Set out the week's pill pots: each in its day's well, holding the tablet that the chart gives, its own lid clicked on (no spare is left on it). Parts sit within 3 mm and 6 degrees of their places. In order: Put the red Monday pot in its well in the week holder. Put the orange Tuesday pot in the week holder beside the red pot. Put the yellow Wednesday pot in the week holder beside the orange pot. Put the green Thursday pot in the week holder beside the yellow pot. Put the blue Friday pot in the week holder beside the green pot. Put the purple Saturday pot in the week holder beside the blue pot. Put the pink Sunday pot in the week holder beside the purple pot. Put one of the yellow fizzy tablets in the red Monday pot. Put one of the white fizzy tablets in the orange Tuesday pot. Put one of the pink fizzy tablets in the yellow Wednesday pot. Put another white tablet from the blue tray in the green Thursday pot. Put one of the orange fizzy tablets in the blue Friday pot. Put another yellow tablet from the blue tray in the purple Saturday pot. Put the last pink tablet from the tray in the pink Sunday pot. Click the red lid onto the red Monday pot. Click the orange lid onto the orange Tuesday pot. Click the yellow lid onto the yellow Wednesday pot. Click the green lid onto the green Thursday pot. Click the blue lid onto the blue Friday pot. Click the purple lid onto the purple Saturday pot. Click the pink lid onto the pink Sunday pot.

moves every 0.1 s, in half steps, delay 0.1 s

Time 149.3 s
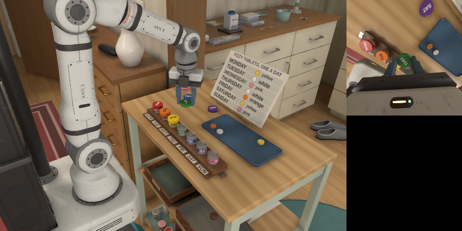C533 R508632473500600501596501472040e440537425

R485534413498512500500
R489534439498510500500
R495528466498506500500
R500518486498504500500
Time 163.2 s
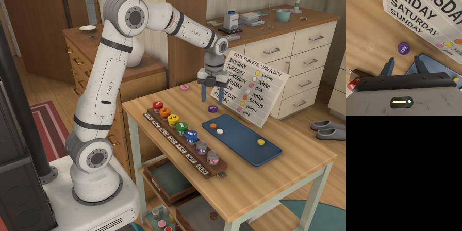C533 R536645499500600499593500463055e468547446

R506516513
hold
hold
hold
R500514498
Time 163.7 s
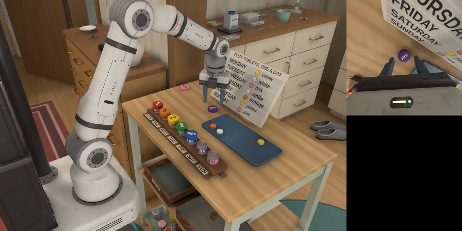C533 R537647501500600500593500463055e472549450

R500524498
R500532498
R500532500
R500524500
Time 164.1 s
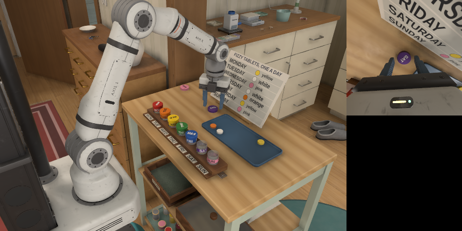C533 R537652501500600500593500463055e473550451

R500516500
hold
hold
R498502500500498500475
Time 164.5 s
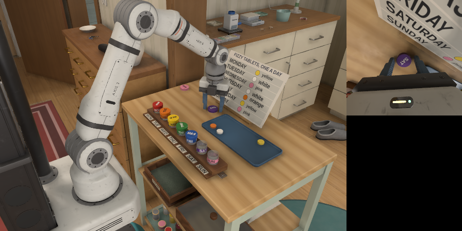C533 R537655501500600500593500463055e474551452

hold
R500502500500500500500
hold
hold
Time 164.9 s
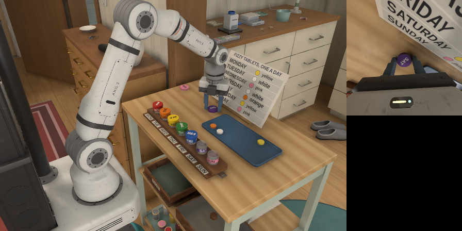C533 R537655501500600500593500463041e474551452

hold
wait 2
R500490500
R499476496
R494466475
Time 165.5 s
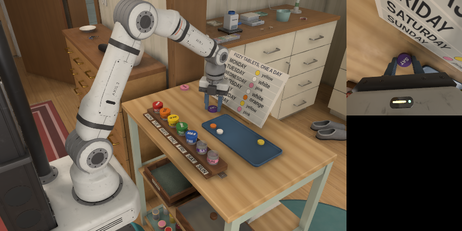C533 R537654501500600500593500463040e474550451

R489464451
R483462428
R479462412
R476462405
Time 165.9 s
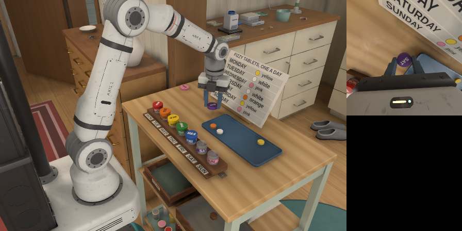C533 R535646492500600500593500463040e468546444

R475464403
R475466403
R477468400
R477476400
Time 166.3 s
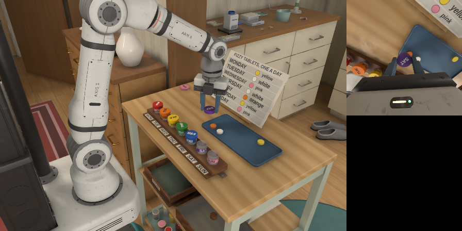C533 R530638472500600500593500463040e456540432

R477486398
R475496397
R477506396
R477518402
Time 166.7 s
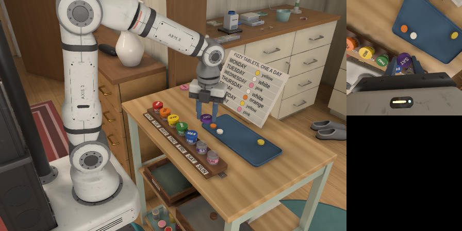C533 R525634450500600501593500463040e444538424

R481526414
R487528441
R493526469
R499518490
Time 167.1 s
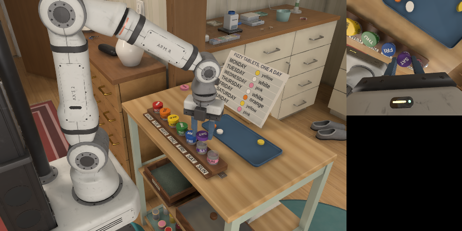C533 R520638433500600501593501463040e439537421

hold
R502504500
hold
R500502500
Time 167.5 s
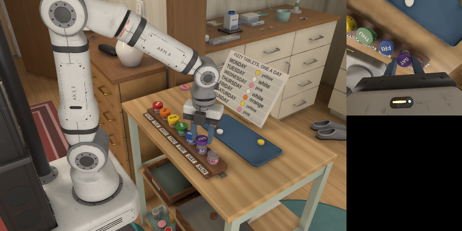C533 R520640431500600500593500463040e439537421

hold
R500504500
R500512500
R498516500
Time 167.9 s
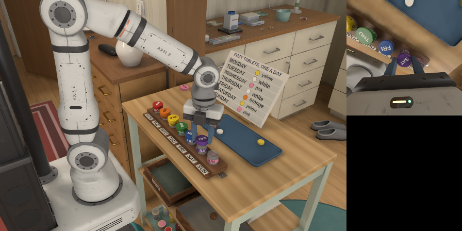C533 R520640431500600500593500463040e440537421

R498516500
R500518500
R500518500
R500518500
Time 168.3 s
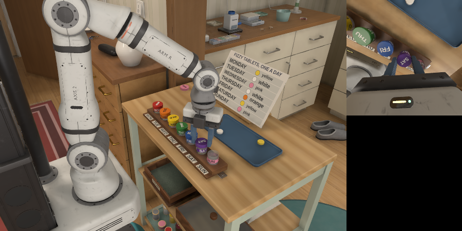C533 R520643431500600500593500463040e441537421

R500518500
R500520500
hold
hold
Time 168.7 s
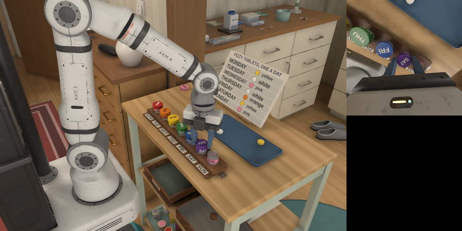C533 R520644431500600500593500463041e442537422

hold
R500502500
R500492500
R500490500
hold
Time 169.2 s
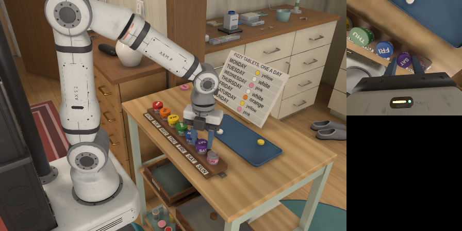C533 R520644431499600500593500463040e442538422

hold
hold
R500508500
R500512500500500500510
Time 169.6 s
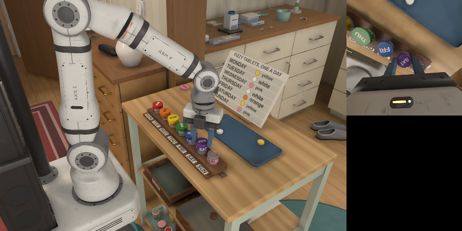C533 R520643431500600500593500463040e441537421

R500510500500500500507
hold
hold
hold
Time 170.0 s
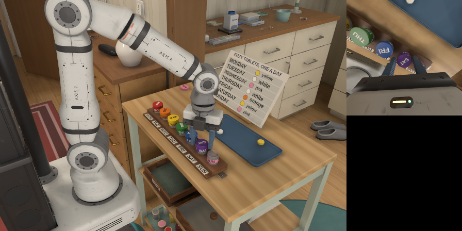C533 R520644431500600500593500463047e442537422

hold
R500488500
R500474502
R498466516500498500500
R495468537500496500508
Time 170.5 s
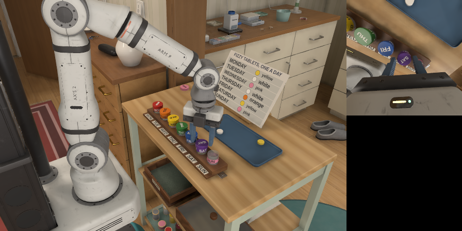C533 R520640432500600500593500463047e440537421

R494472566500494500500
R493476590500494500500
R493480602500494500500
R491484604500494500500
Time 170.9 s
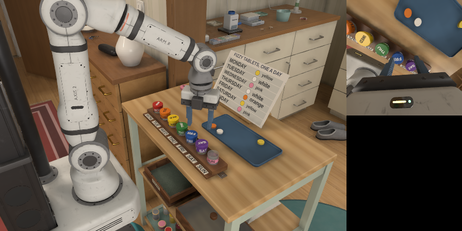C533 R519634447500600499594500467055e438537422

R489490605502494502500
R490496607502494502500
R490506607502494500500
R490512607502494500500
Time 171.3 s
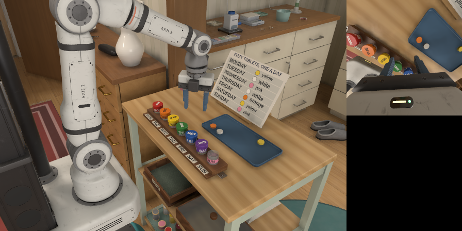C533 R517632470500600499596500471055e443538425

R492518606500492500500
R492522606500490502500
R492522606502490502500
R492518606502492500500
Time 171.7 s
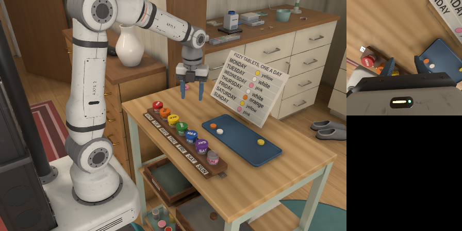C533 R515635492500600498597500477055e451540435

R490518607502494500500
R490520607502496500500
R492522606502496500500
R492522606502494500500
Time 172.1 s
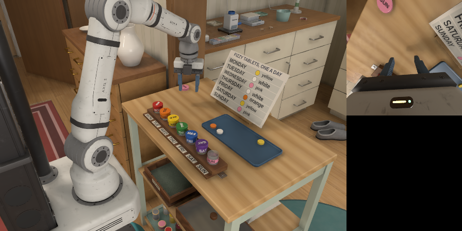C533 R513638515500600499598500482055e457544448

R492524606502494500500
R491524602502496500500
R492528598500496500500
R493528588500494502500
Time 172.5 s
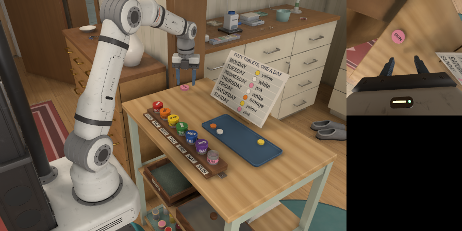C533 R511643537500600499599500485055e463551463

R495526563
R497520537502496500500
R500512516
hold
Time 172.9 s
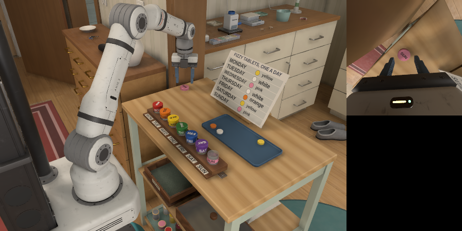C533 R510647549500600499599500489055e466558474

hold
hold
R498514498
R498524498
R498530498
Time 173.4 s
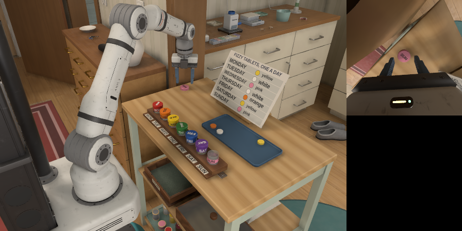C533 R510648549500600499599500489055e466559474

R500532500
R500526500
R500516500
R500508498
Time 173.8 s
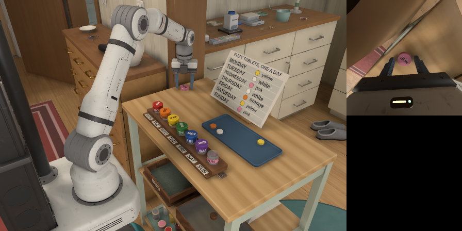C533 R510654549500600499599500489055e467560476

hold
hold
R500500500500500500475
hold
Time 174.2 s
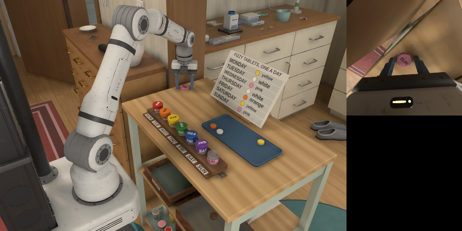C533 R510655549500600499599500489055e467560476

hold
hold
hold
hold
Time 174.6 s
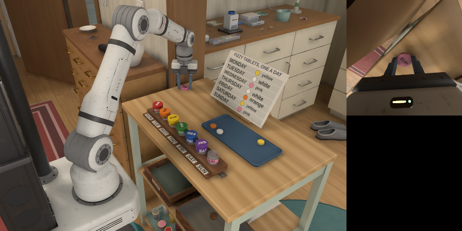C533 R510655549500600499599500489040e467560476

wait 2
R500490500
R501478496
R504472475
R507474450
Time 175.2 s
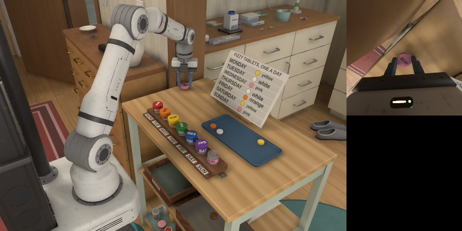C533 R510651548500600499599500489040e466559475

R511472422
R514472405
R515476397
R515478395
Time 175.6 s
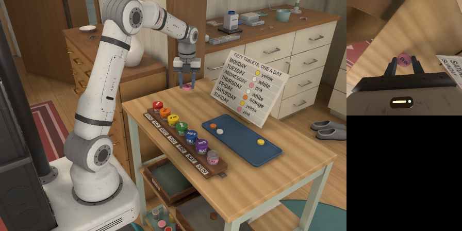C533 R513645531500600500599500489040e464552463

R515480395
R515480395
R515482397
R515484395
